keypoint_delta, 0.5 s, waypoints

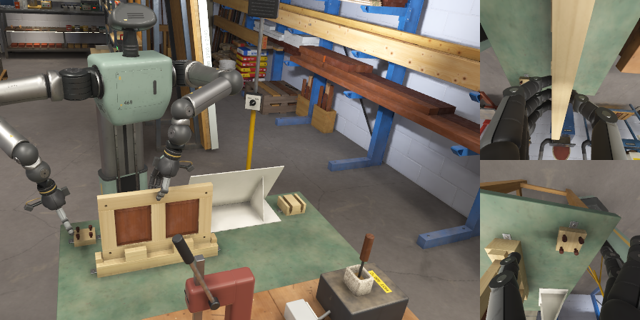R -589 900 1219, 22 96 15, -57 0 82, 126, tips 0 -75 145, 23 103 129, 0 74 146, -23 103 129. L -234 735 1189, -30 95 -10, 35 1 -94, 20, tips 0 20 145, 23 -18 147, 0 -18 147, -23 -18 147. Base. Camera 1033, 3 44 90, 100 -7 0

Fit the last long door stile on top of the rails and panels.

R500500500500500500500500500t500500500i500500500m500500500r500500500 L520460510502500496498500504t500502500i500497500m500498500r500497500 B501500500
